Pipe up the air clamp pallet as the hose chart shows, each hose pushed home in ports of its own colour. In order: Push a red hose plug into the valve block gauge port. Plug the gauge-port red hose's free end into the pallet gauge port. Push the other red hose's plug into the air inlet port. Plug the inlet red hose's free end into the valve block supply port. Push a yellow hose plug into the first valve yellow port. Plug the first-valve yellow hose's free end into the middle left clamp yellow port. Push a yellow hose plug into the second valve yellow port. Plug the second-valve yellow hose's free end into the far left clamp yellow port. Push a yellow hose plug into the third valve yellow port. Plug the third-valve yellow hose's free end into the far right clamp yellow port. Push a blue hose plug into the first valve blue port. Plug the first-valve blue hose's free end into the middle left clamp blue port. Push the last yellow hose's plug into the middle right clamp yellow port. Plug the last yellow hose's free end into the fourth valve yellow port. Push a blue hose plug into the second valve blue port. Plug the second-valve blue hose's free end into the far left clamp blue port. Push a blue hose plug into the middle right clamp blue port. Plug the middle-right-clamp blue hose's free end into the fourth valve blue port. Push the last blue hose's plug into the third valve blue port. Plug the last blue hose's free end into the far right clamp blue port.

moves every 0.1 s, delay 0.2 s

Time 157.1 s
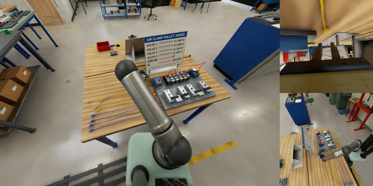C555 R522668424565553555435500576024e488571330 E500555

R500499500
hold
R500501500
R500506500500501500500
R500512501500502500500
R501516501499502500500
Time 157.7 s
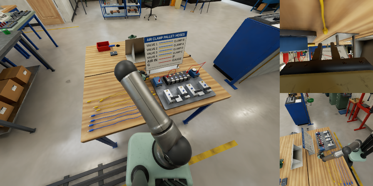C555 R522668424565553555435500576024e487571330 E500555

R501517500499502501500
R500515500
R500512500
R500509500
R500506500
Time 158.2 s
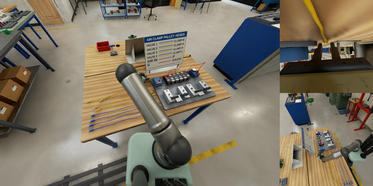C555 R522676425566554552438500578024e487577333 E500555

hold
hold
R500501500500500500476
hold
hold
hold
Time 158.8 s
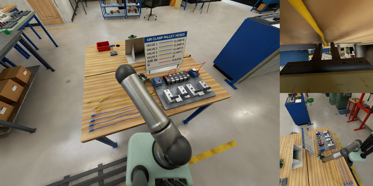C555 R522678425566553553438500578014e486579333 E500555

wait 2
R500495500
R501488500499502501500
R503479499498505503500
R505475498496507505500
R506472497495511508500
R507469497494514510500
